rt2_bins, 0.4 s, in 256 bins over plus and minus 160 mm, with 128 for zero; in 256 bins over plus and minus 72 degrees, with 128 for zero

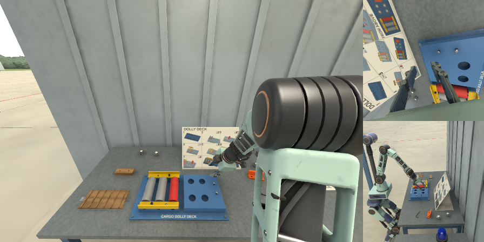R 527 -41 132, 45 20 -87, -89 1 -46, 48. Base. Camera 12 135 664, 91 0 -41, 0 -100 0

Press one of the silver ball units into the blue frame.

0 158 196 128 104 123 171 167 128 128 128
